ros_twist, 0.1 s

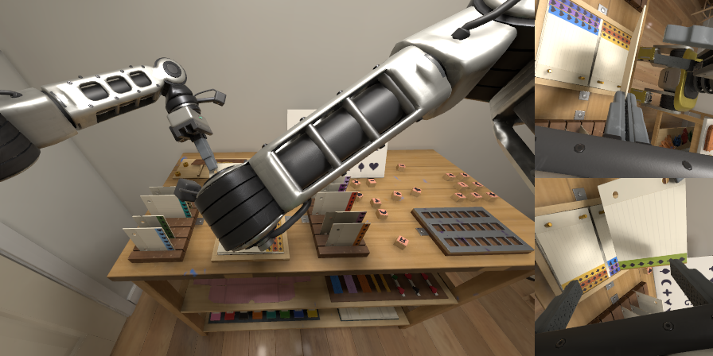R 375 17 155, 69 -1 -73, 73 -1 69, 110. L 467 115 183, -50 -40 -76, -84 1 55, 1. Base. Head -2 40. Camera 125 -3 430, 76 -3 -65, -3 -100 0

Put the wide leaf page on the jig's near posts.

right_twist: {linear: {x: 0.012, y: -0.005, z: 0.013}, angular: {x: 0.00, y: -0.17, z: 0.01}}
right_gripper: {position: 0.110}
left_twist: {linear: {x: -0.057, y: -0.161, z: -0.058}, angular: {x: 0.03, y: 0.43, z: 0.00}}
left_gripper: {position: 0.000}
cmd_vel: {linear: {x: 0.000, y: 0.000}, angular: {z: 0.00}}
head: {pan: 0.00, tilt: 0.00}
